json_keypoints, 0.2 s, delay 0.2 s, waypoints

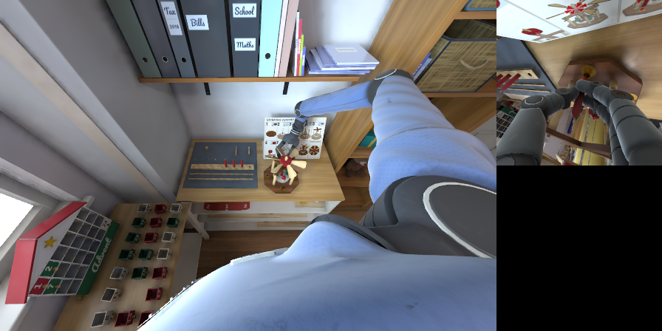R 693 -522 98, -23 50 -83, -66 -71 -25, 0, tips 0 -12 176, 15 4 175, -15 15 178. Base. Head -23 53. Camera 125 -39 974, 55 -23 -80, -39 -92 0
{"arm": {"points": [720.7, -582.8, 198.5, 699.7, -515.2, 101.0, 686.6, -529.4, 96.0], "thumb": [0.0, -12.1, 175.8], "index": [15.2, 3.5, 175.3], "middle": [-15.2, 15.4, 178.3]}, "base": [0.0, 0.0, 0.000], "head": [-0.403, 0.926]}

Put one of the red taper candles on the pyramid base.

{"arm": {"points": [726.2, -584.2, 191.9, 702.8, -517.4, 94.4, 689.5, -531.7, 89.9], "thumb": [0.0, -5.1, 172.6], "index": [15.2, 3.0, 174.7], "middle": [-15.2, 4.6, 174.3]}, "head": [-0.401, 0.925]}
